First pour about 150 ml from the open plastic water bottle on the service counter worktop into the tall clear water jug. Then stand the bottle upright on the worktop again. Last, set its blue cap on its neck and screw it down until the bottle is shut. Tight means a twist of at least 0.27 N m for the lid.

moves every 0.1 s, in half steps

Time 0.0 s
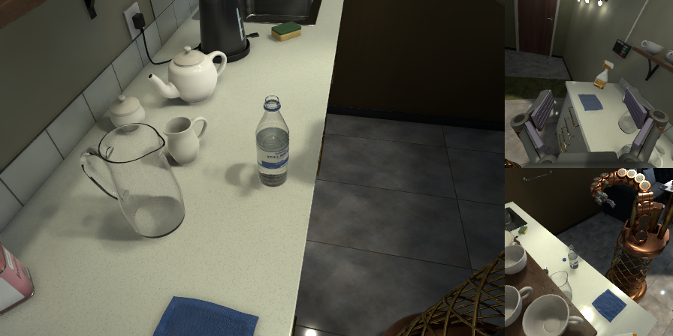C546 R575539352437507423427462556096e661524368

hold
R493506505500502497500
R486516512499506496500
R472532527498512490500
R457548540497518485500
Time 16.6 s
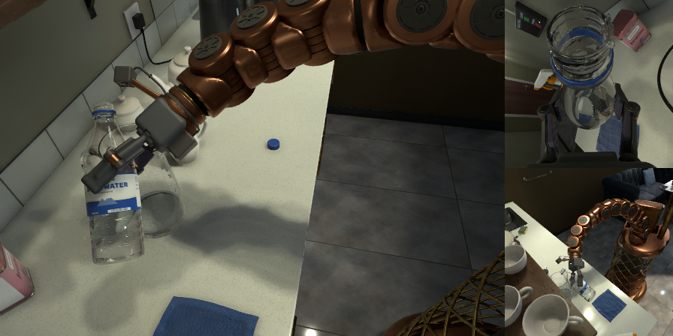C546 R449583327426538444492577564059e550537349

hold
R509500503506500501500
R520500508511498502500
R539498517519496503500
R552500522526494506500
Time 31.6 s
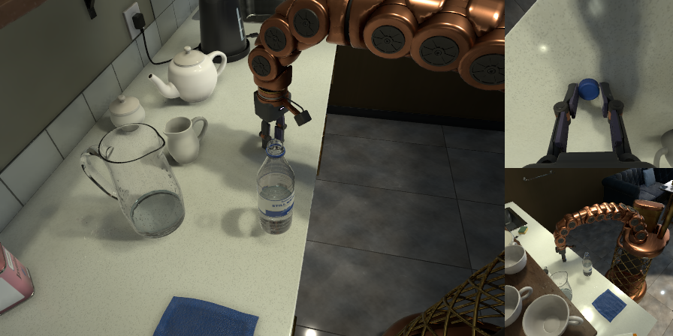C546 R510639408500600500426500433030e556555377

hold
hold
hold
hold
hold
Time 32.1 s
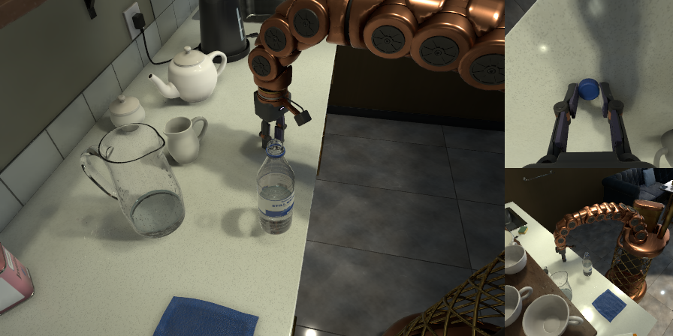C546 R510639408500600500426500433030e556555377

hold
hold
hold
hold
hold
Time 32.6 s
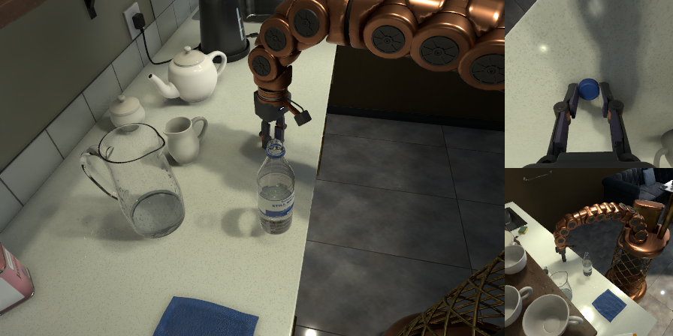C546 R510639408500600500426500433030e556555377

hold
hold
hold
hold
hold
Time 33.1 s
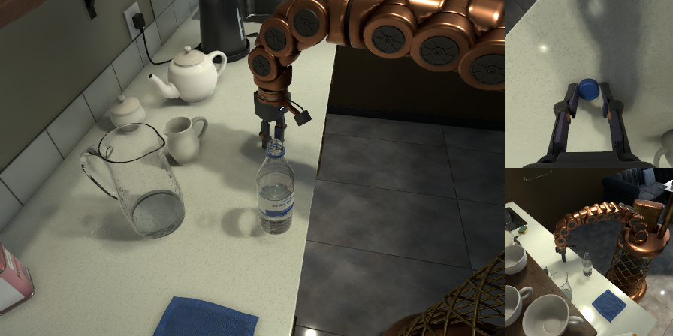C546 R510639408500600500426500433030e556555377

hold
hold
hold
hold
hold
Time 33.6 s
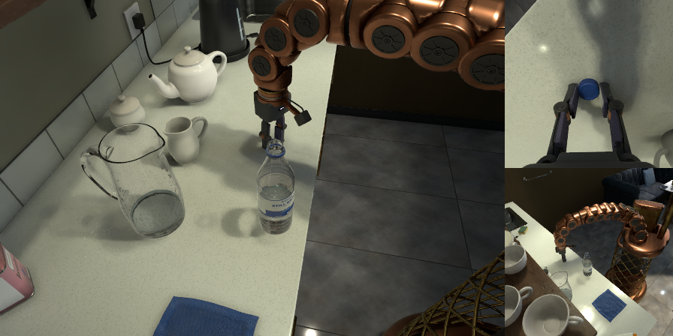C546 R510639408500600500426500433030e556555377

hold
hold
hold
hold
hold
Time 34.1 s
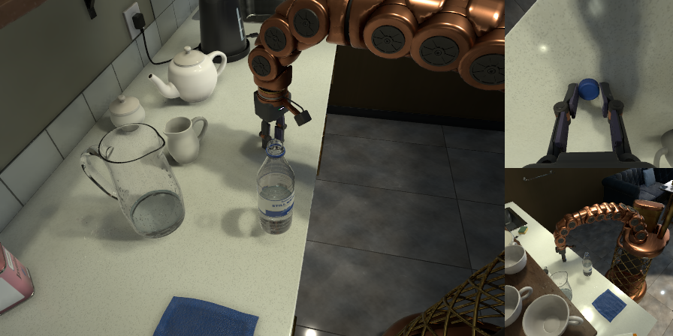C546 R510639408500600500426500433030e556555377

hold
hold
hold
hold
hold
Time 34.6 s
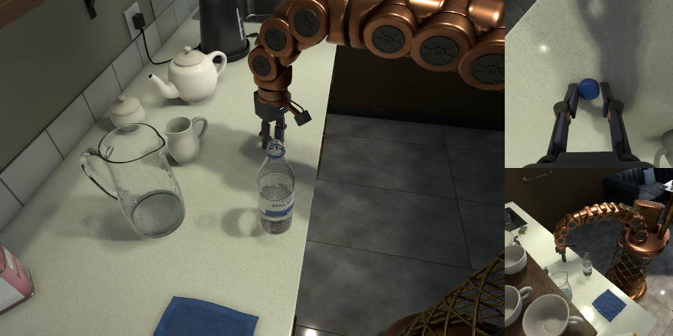C546 R510639408500600500426500433030e556555377

hold
hold
hold
R500496500
R500490500
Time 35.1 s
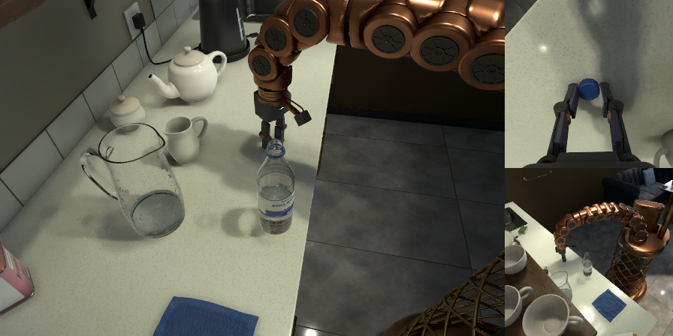C546 R510639408500600500426500433030e556555377

R500480500500498500500
R499470496500494500500
R500458486500476500500
R501448473499456498500e509474482
R500436461499434498500e513468474
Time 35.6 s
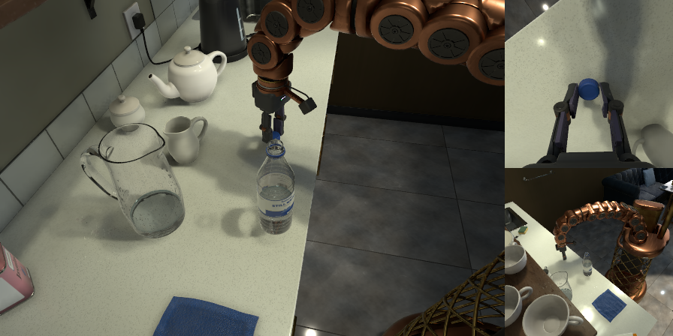C546 R510630405500600500438500421030e557549374

R498430455500416500500e515466470
R497426446500404500500
R497426443499402498500
R496424445499402498500
R498426445497400500500e509458467
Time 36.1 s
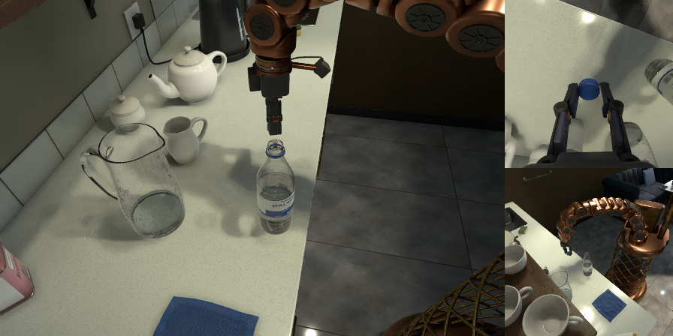C546 R509613393500600501508501400030e561540364

R497426446497400500500e501444456
R497426443499402498500e495440447
R497424443499402498500e500448454
R497426443499402498500e501454460
R497428446500404500500e501456460
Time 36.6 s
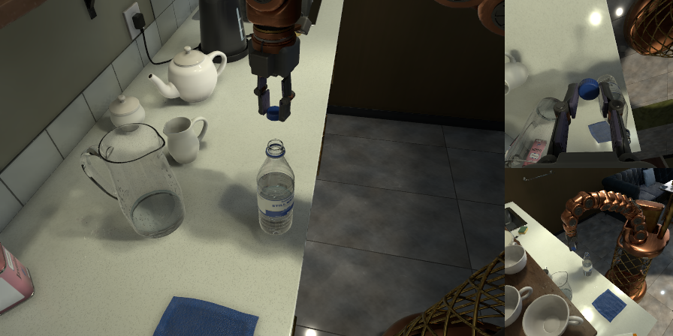C546 R509591377500600500588500453030e562525352

R497434443500406500500e502464464
R498446441499406498500e501466460
R497462436499406498500e499466450
R496484427500410500500
R499500428500416500500
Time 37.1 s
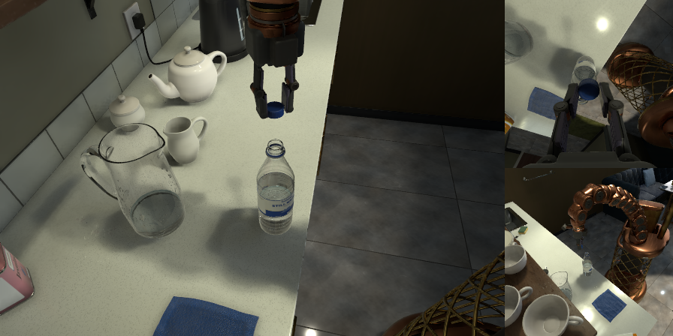C546 R508580360500600500593500536030e562516339

R496508442500434500500
R499514460500454500500
R500516478500474500500
R500514490500490500500
R499510498
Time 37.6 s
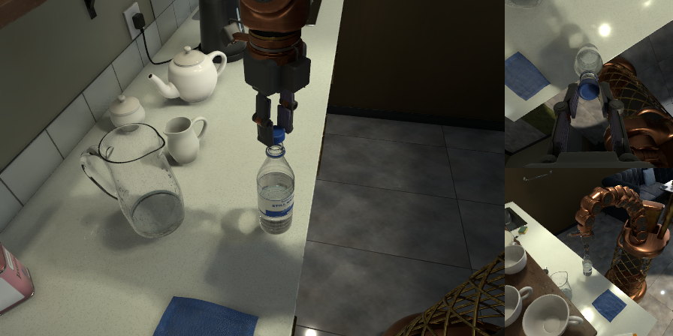C546 R508583350500600500573500568030e562516330

R500506500
hold
hold
hold
hold
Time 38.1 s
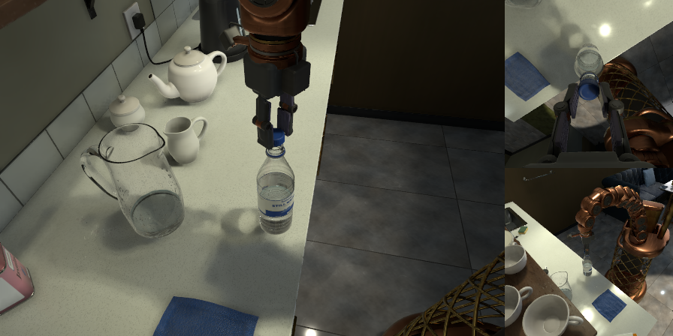C546 R508584350500600500573500568030e562516329

hold
hold
hold
hold
hold
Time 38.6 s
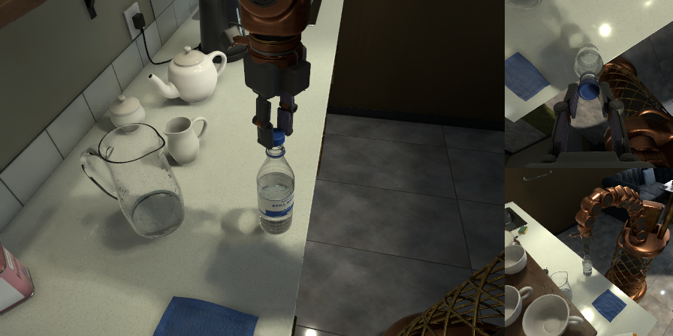C546 R508584350500600500573500568030e562516329

R500504500
R500508500
R500510500
R503508500
R503508500
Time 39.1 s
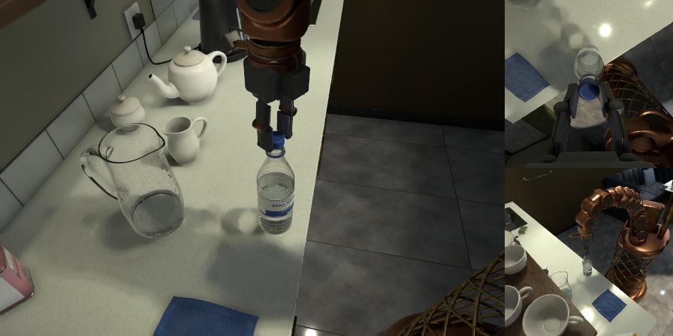C546 R508586350500600500573500568030e562516329

R500508500
R500506500
R500504500
hold
R500502500
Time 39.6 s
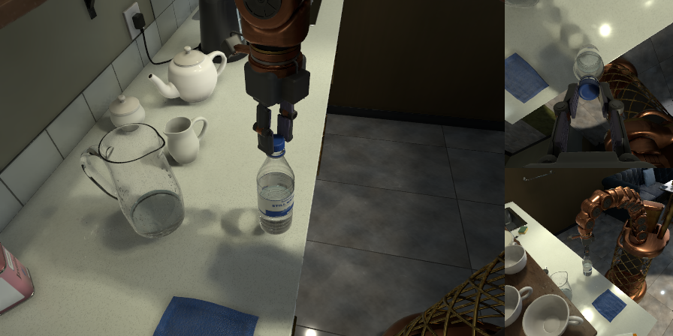C546 R508587350500600500573500568030e562517328

hold
hold
hold
R500502500
R500506500
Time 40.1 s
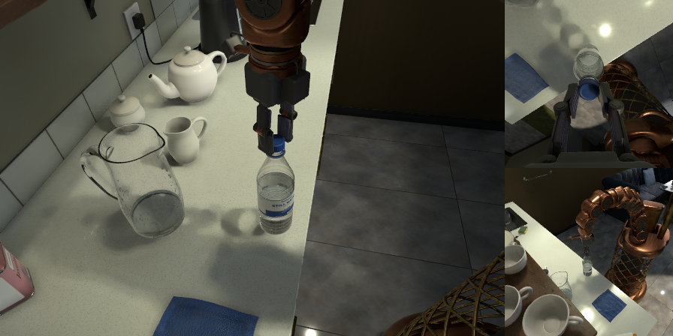C546 R508587350500600500573500568030e562517328

R500508500
R500506500500504500500
R500508500500522500500
R500508500500544500500
R498508501500572500500
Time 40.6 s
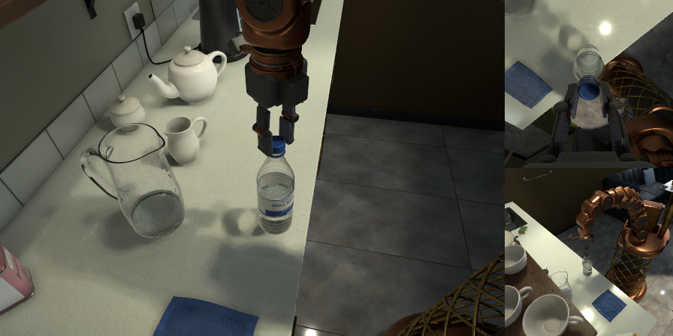C546 R508588350500600500583500555030e562517328

R498510501500594500500
R497510500500606500500
R498512501500608500500
R498512501500608500500
R500514500500606500500
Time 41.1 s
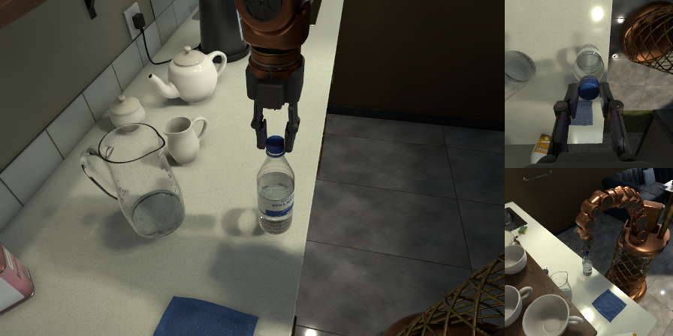C546 R508588350500600500597500476030e561516328

R498514501500608500500
R498516501500608500500
R498516501499608498500
R500516500500608500500
R500518500500608500500
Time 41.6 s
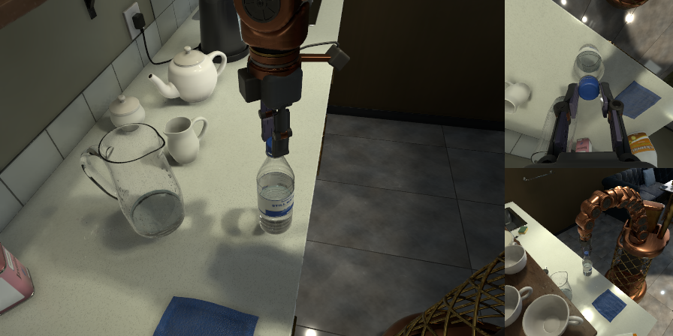C546 R508588350499600500525500403030e561516328

R500518500500608500500
R501520502499608498500
R500520500499606498500
R500522500499606498500e496514498
R502522499499608498500e495512493
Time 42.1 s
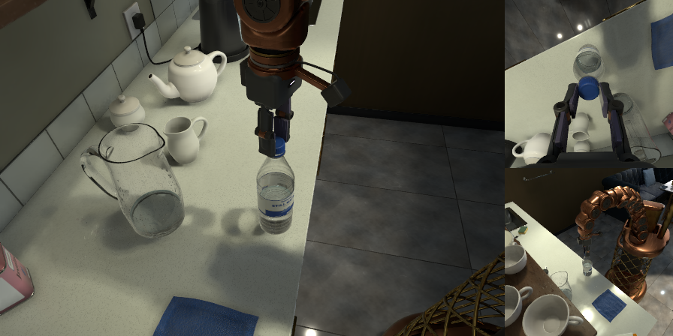C546 R508588351500600500434500425030e561516329

R502522499500608500500
R509536496498634497500
R520582501490670490500
R523622498484700484500
R525644494482724481500
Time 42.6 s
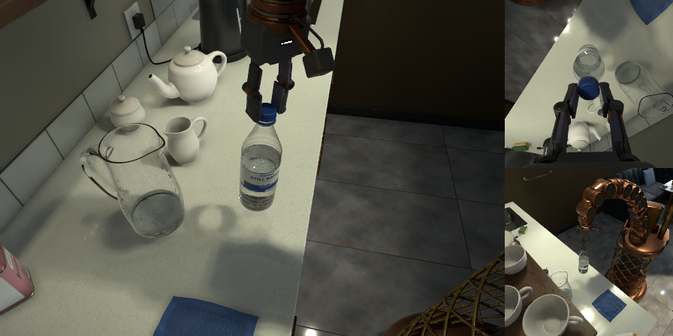C546 R505572352488599503410491458030e567506330

R525652490481738479500
R522642487481742479500
R520620486486732483500
R515588487491702484500
R512560489495668489500
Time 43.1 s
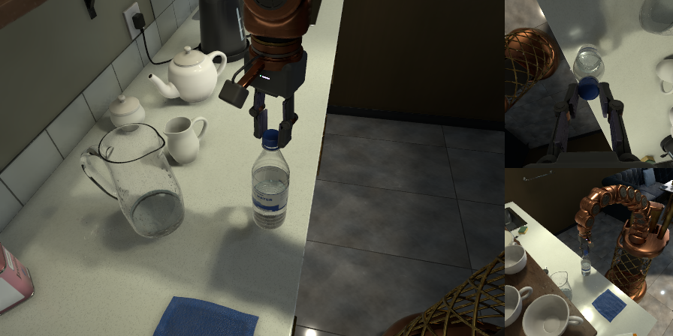C546 R507587352497600500424498565030e565515335

R507538493498630494500
R504528495499588496500
R503532498498550494500
R502534499498538497500
R503536500498536497500
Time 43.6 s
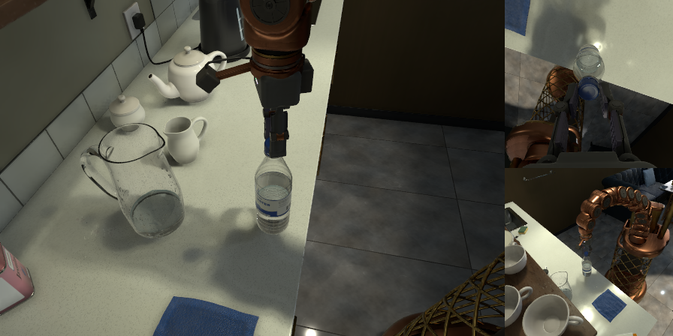C546 R508588351498600501489499599030e565517335

R503538500497534495500
R502538499497530495500
R502540499497528495500
R503540498499524496500
R503540498499518496500e471512440
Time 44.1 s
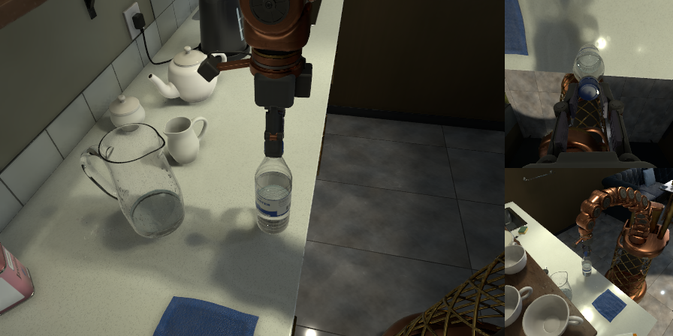C546 R508588351498600501516500599030e564518334

R502540499499512496500e488556476
Re472488449
Re479480459
Re478468469
Re476464473
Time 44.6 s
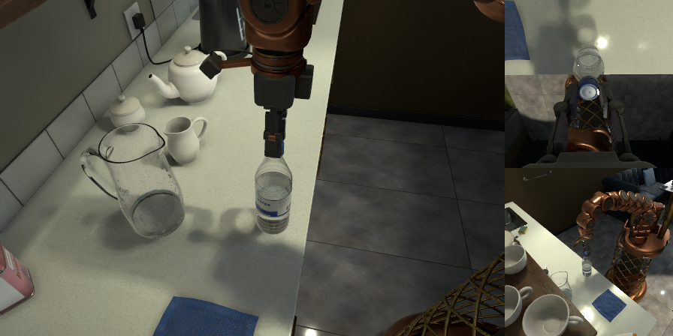C546 R508588351498600501522500598030e564523330

R503540500
hold
hold
R501540502
hold
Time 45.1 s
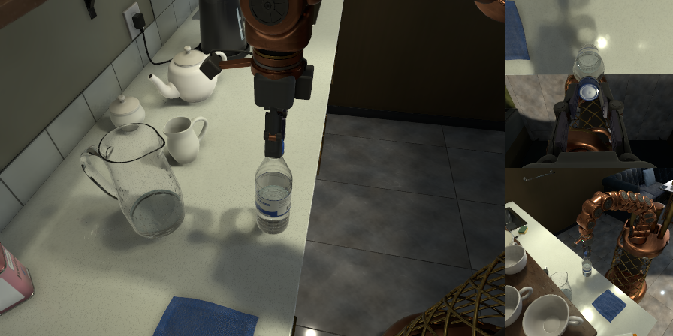C546 R508588350498600501522500598030e564523330

hold
hold
hold
hold
hold
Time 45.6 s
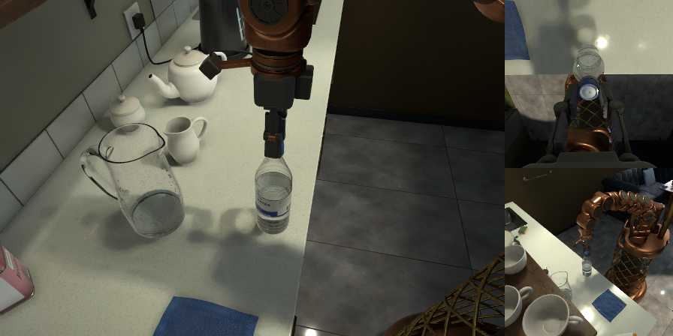C546 R508588350498600501521500598030e564523330

hold
hold
hold
hold
hold
